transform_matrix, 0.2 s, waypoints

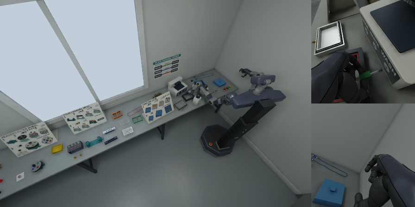R 529 -230 333, 43 28 -86, 87 14 48, 36, tips 15 12 112, 15 82 113, 6 43 74, -10 40 66, -21 39 59. L 576 455 39, 39 3 -92, 46 -87 17, 4, tips 17 -33 107, 19 -58 107, 6 -45 62, -10 -43 56, -22 -42 50. Base. Camera -683 1164 1580, 59 -10 -80, -18 -98 -1
right matrix: -0.255 0.866 0.430 0.529 0.949 0.139 0.284 -0.230 0.186 0.481 -0.857 0.333; gripper: 0.036; thumb: 0.015 0.012 0.112; index: 0.015 0.082 0.113; middle: 0.006 0.043 0.074; ring: -0.010 0.040 0.066; little: -0.021 0.039 0.059
left matrix: 0.793 0.464 0.394 0.576 0.495 -0.869 0.027 0.455 0.355 0.174 -0.919 0.039; gripper: 0.004; thumb: 0.017 -0.033 0.107; index: 0.019 -0.058 0.107; middle: 0.006 -0.045 0.062; ring: -0.010 -0.043 0.056; little: -0.022 -0.042 0.050
base: 0.000 0.000 0.000

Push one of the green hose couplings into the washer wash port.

right matrix: -0.254 0.870 0.422 0.529 0.948 0.138 0.285 -0.230 0.190 0.473 -0.860 0.332; thumb: 0.014 0.012 0.112; middle: 0.006 0.043 0.075; ring: -0.010 0.041 0.065
left matrix: 0.791 0.478 0.382 0.589 0.509 -0.860 0.023 0.463 0.340 0.177 -0.924 0.038; gripper: 0.000; thumb: 0.019 -0.043 0.102; index: 0.020 -0.049 0.103; little: -0.022 -0.043 0.050
